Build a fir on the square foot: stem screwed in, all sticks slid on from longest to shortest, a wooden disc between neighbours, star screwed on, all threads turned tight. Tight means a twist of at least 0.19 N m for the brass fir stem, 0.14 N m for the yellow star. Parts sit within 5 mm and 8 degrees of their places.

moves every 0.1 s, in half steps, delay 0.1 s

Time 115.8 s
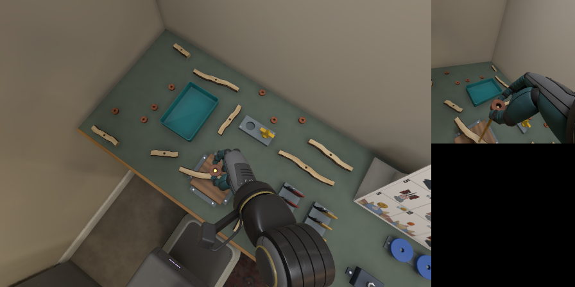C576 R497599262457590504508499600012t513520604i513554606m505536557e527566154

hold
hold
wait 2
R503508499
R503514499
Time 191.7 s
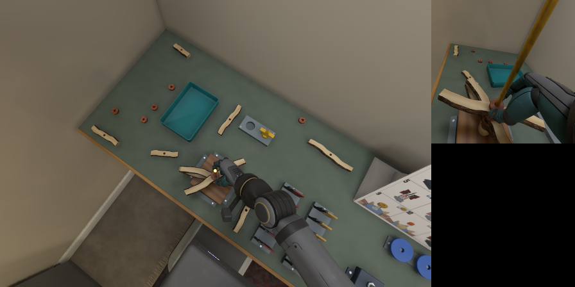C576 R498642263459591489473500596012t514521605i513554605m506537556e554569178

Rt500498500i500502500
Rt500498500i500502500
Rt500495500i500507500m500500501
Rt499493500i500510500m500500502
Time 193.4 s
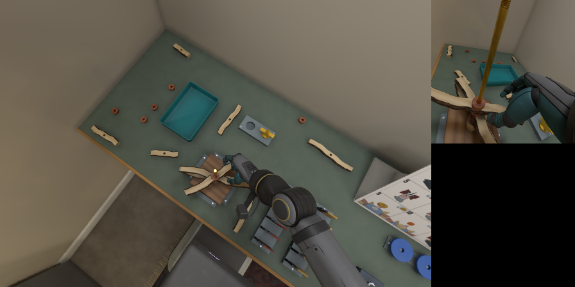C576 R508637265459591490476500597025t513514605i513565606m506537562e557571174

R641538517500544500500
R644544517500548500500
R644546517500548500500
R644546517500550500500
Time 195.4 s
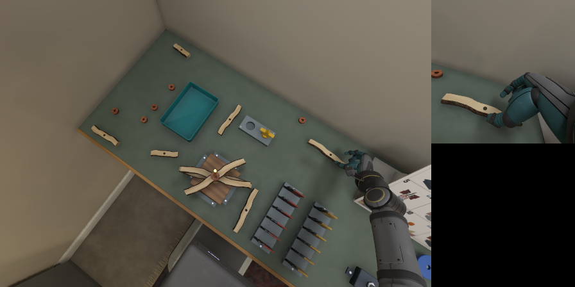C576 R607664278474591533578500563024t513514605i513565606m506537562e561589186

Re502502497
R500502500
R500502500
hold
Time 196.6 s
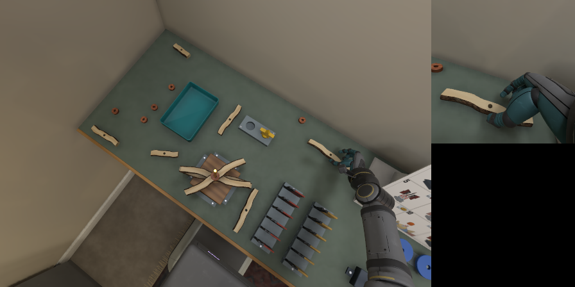C576 R606673281473591532576500565024t513514605i513565606m506537562e562595188

R497532505
hold
hold
Rt500503500i500497500
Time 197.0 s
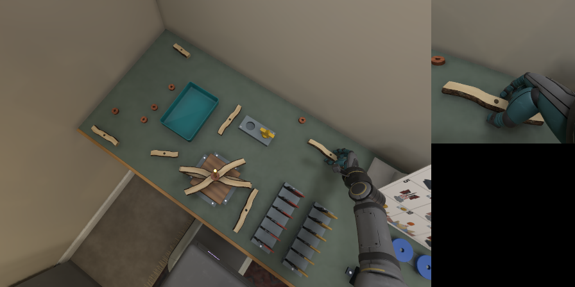C576 R605677282472591532575500566024t513514605i513565606m506537562e563600190

Rt500505500i500494500
hold
Rt499505500i500494500
Rt499505500i500494500
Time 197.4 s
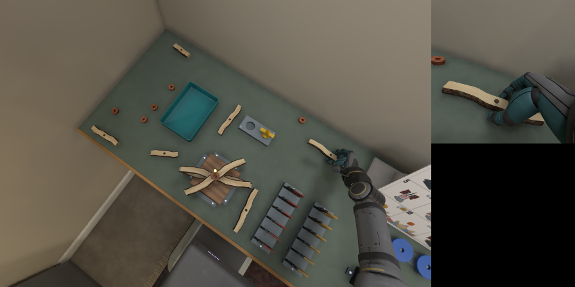C576 R605677282472591532575500566018t514518605i513560606m506537562e563600190

Rt499505500i500494500
Rt499506500i500493500
Rt499506499i500497499
Rt500507498i501493498
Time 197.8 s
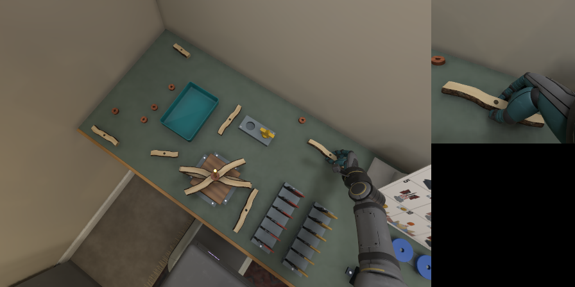C576 R605677282472591532575500566013t513521605i513555606m506537562e563600190

Rt501513496i502487496m500500498
Rt501514495i502486495m500500497
Rt500508498i501492498
Rt500506499i501494498m500500497
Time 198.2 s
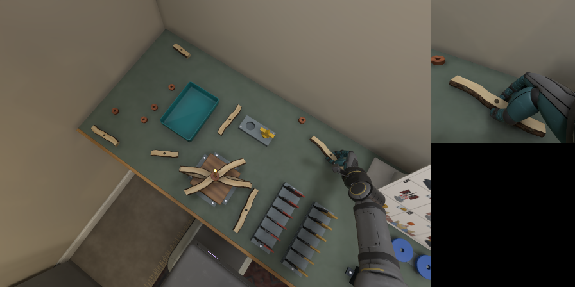C576 R605678282472591531575500566008t513524604i513552605m506537560e563600190

hold
Rm500500497
hold
hold
R500482500m500500498
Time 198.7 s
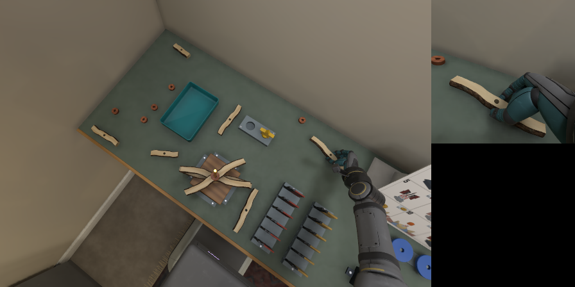C576 R605678282472591532575500566009t513523604i513553605m506537557e563600190

R497458501500498500500
R484426499500494500500
R463404498500488500500
R434398496500478500500
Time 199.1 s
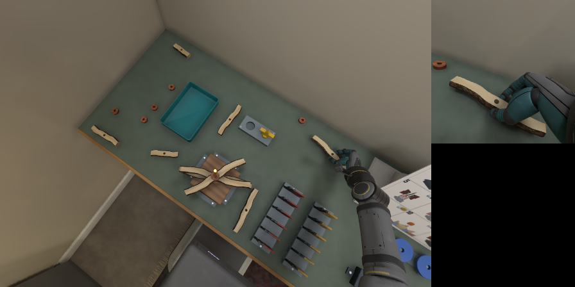C576 R604672282472591531575500566009t513523605i513553605m506537555e562597189

R411398495500468500500m500500499
R392402495500462500500t501508498i501492498
R385404495500458500500t501510497i501491497m500501498
R380406494500458500500t501512497i501489497
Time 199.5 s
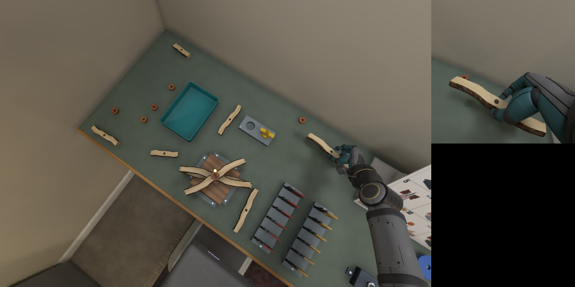C576 R593657282468591528565500576009t513523605i513553605m506537554e561584183

R380406494499458502500t501513496i502488496
R380408494499458502500t501514495i502486495
R380406494499456502500i503485495
R380406494499456502500t502514496
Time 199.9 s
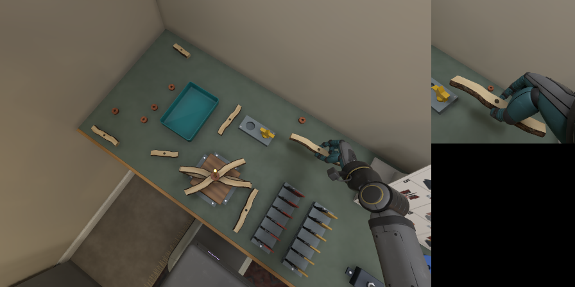C576 R574642281464591520548500588009t513524604i513552605m506538553e558575177

R380406494499456502500e485470476
R378406493501458503500
R381406492501458503500
R381404492502458501500
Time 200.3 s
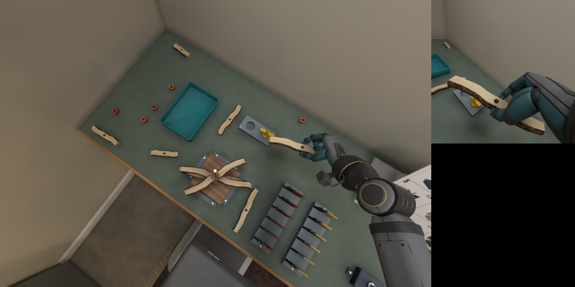C576 R556627280460591511527500596009t514524604i514552605m506538553e555569174

R381404490500458500500
R382402484500458500500
R385402479499460502500
R388400471499462502500
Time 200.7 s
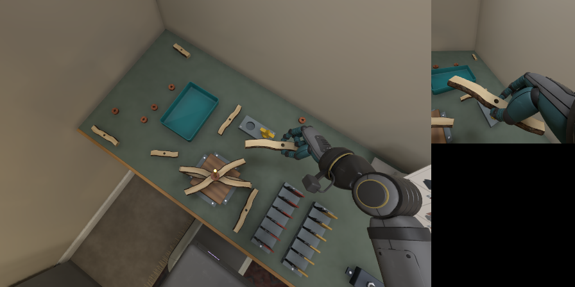C576 R537612278459591502505500600009t514524604i514552605m506538553e552565173

R391400466499464502500e481480497
R390406460499466502500
R389420457499468502500
R396458462501474503500
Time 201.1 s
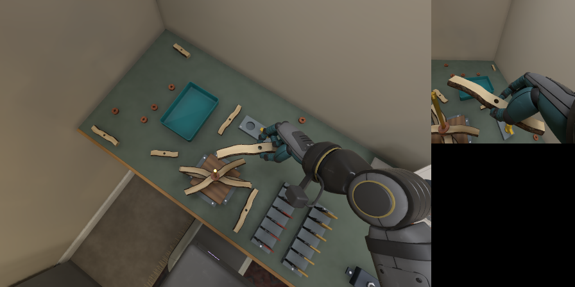C576 R520597273459591494486500599009t514524604i514552605m506538553e549561172

R405500470501480503500
R429528481
R453534489
R475526494t502510497i500491497
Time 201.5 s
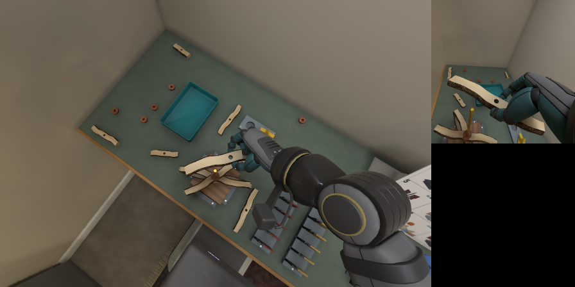C576 R505593268459591489474500597009t514524604i514552605m506538553e547559171

Rt502506498i499495498
R497508498500500500500
Rt501506499
Rm500500501
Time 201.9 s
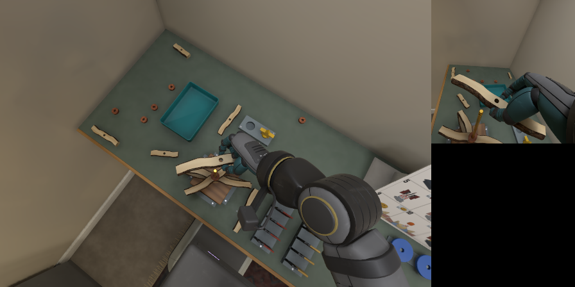C576 R502596267459591489473500596009t515524604i513553605m506538553e547559171

hold
hold
R497502493
R492502483
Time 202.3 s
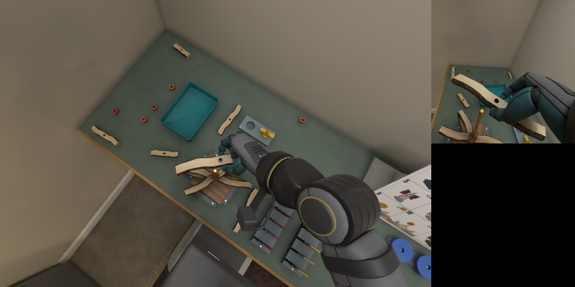C576 R502596267459591489473500596010t515523604i513553605m506538553e546559171

R489504476
R486506474
R490510479t499506498
R493514486
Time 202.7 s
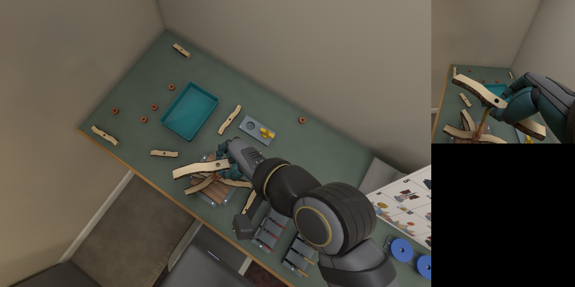C576 R500597264459591489473500596010t515524604i513553605m506538553e546559168

R498516492
R499516497
R501514498
R500512500
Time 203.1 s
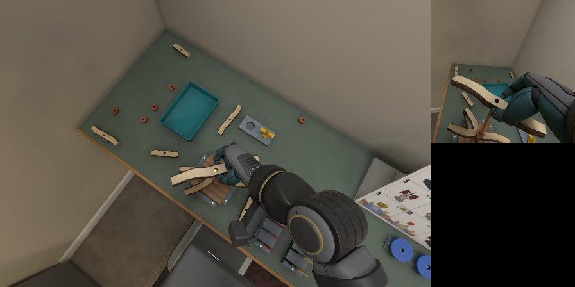C576 R499598262459591489473500596010t514524604i513553605m506538553e546559167

R500510500
hold
hold
hold
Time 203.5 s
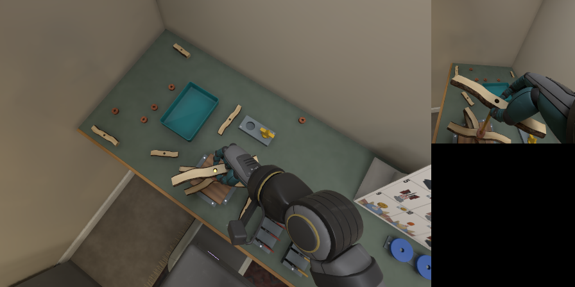C576 R499600262459591489473500596009t514524604i513553605m506538553e547559167

hold
R503508499
R503514499
R503520499
R502520501
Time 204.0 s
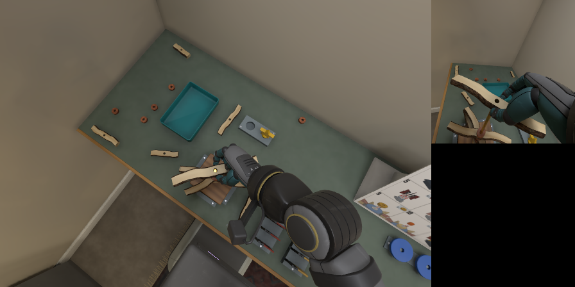C576 R499601262459591489473500596009t514524604i513553605m506538553e547559167

R500516500
hold
hold
hold
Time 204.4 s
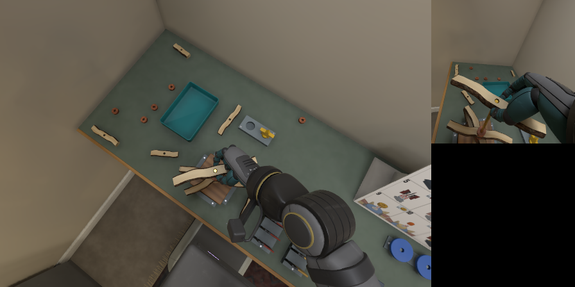C576 R499603262459591489473500596009t514524604i513553605m506538553e547559167

hold
R503520499
R503540499
R503568499
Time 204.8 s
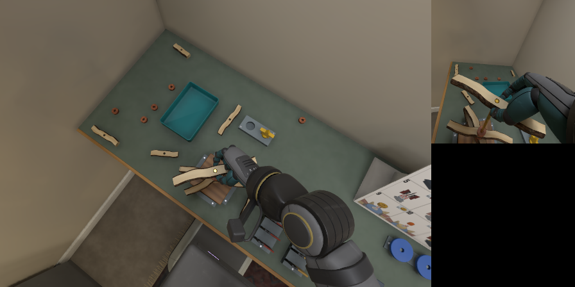C576 R499603262459591489473500596009t514524604i513553605m506538553e547559167

R502590501
R503612499i501493498
R501622498t500507499i502491498
R501620498t500509498i502490497m500500499
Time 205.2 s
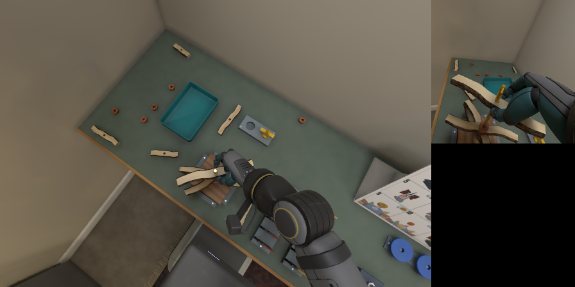C576 R499615262459591489473500596009t514524604i513553605m506538553e549561169

R501612498t500510498i502488497
R501594498t500512497i501487496
R501576498t501514496i502486495
R503554499i503485494
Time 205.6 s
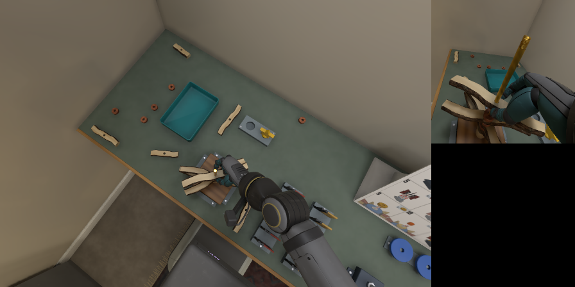C576 R499633262459591489473500596009t513524604i513553605m506538553e552565174

R502536501t501511497i502488496
Rt500504499i500496499
Rt500499500i499501500
Rt500499500i499502500
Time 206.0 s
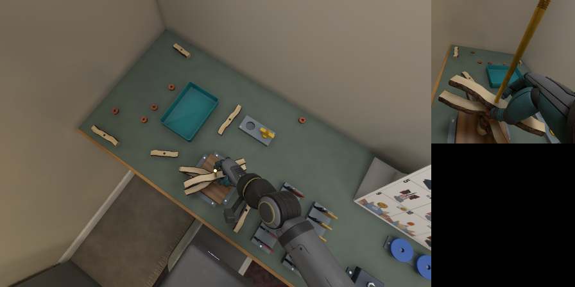C576 R499639262459591489473500596009t514524604i513553605m506538553e553567176

Rt500498500i500502500
Rt500498500i500502500
Rt500494500i500507500m500500502
Rt500491500i500510500m500499505
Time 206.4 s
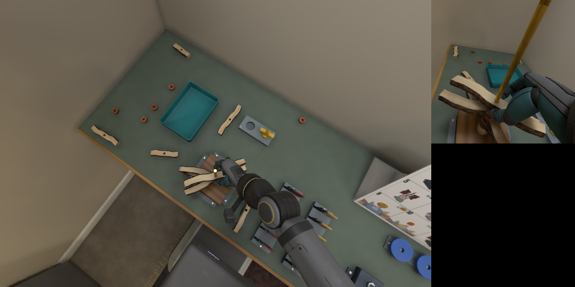C576 R499640262459591489473500596012t513522604i513555605m506538553e553567176

R501502498t500493500i500508500
Rt499496500m499500505
Rm499500505
hold
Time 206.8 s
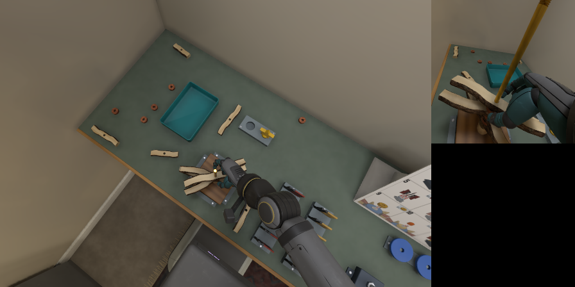C576 R499640262459591489473500596024t513514604i513564605m506537557e553567176

Rm500499503
hold
hold
R509488504
R523474508
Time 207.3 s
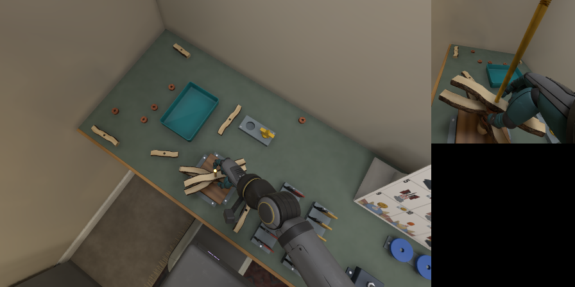C576 R499640262459591489473500596024t513514604i513565605m505536562e553567176

R552460515
R579456522500502500500e520518477
R602464534500512500500e519520481
R614482545500524500500
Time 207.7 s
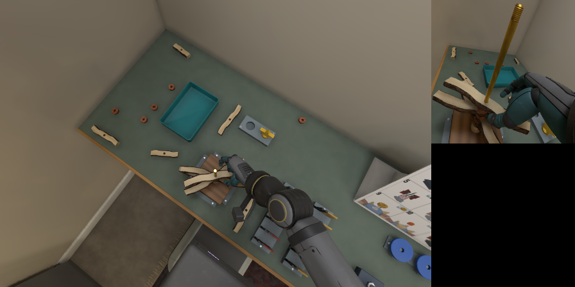C576 R505635264459591489473500596024t513514604i513565605m505536562e554568174

R611504550500536500500
R601524553500544500500
R592536552500548500500
R587542554500552500500
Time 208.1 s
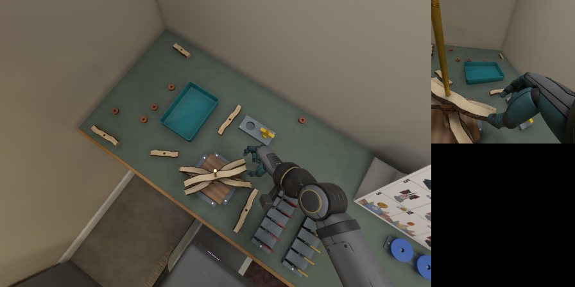C576 R521633271458591495488500599024t513514604i513565605m505536562e556570174

R585544552501552498500
R585546552501552498500
R584544554501552498500
R584546554501554498500
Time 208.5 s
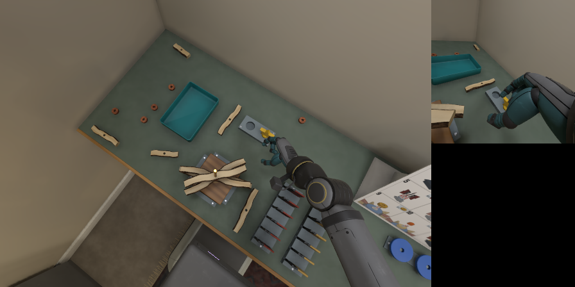C576 R535639280458591506515501599024t513514604i513565605m505536562e554568179

R584544554501554498500
R584544554501554498500
R582544553501552498500
R582544553501552498500
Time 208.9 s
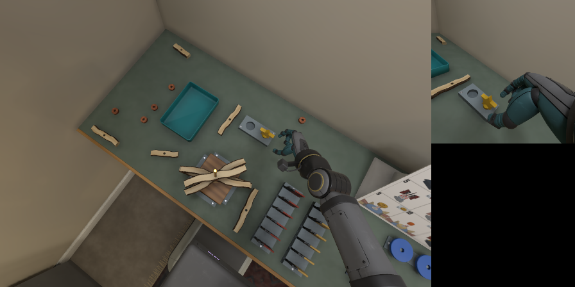C576 R548646288461591517542501591024t513514604i513565605m505536562e549567188

R582544553501554498500
R584544554501554498500
R584542554501554498500
R583542556502552497500
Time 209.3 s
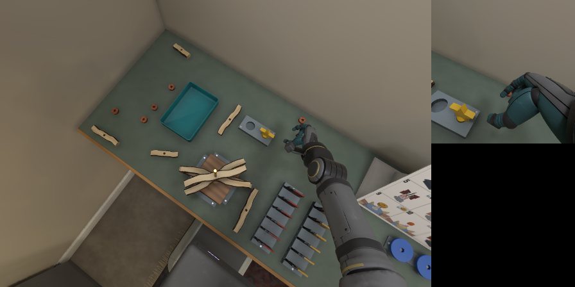C576 R561653297467591527565502576024t513514604i513565605m505536562e543569200

R581542555502552497500
R580540554502552497500
R574538552501548498500
R563532546501542498500
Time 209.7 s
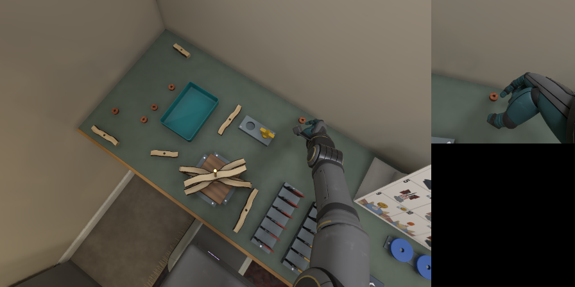C576 R574660305476591535583501555024t513514604i513565605m505536562e535577213

R548526536501532498500
R533520526501524498500
hold
R509508508501508498500
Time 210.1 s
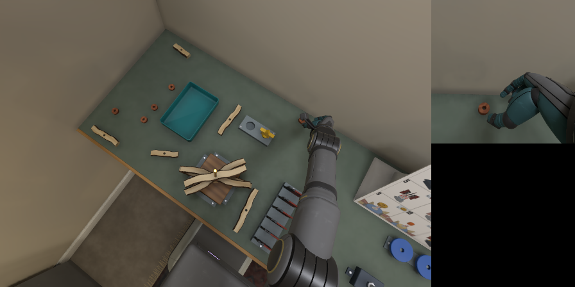C576 R583664311483591539592501538024t513514604i513565605m505536562e531588221

hold
hold
hold
hold
